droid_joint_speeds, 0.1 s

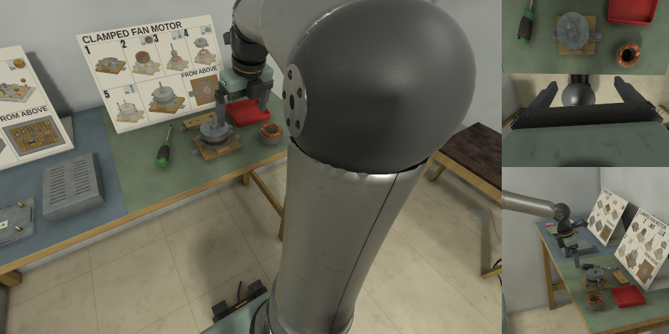R joints 15 2 -3 104 6 66 154, 460 -117 177, 16 5 -99, 9 -100 -3, 110. Torso joints 329. Base. Camera 2 112 539, 59 -33 -74, -48 -88 0

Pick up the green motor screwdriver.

[0.00, 0.10, 0.05, -0.04, 0.29, 0.06, -1.62, 0.36, 0.000, 0.000, 0.000, 0.00]
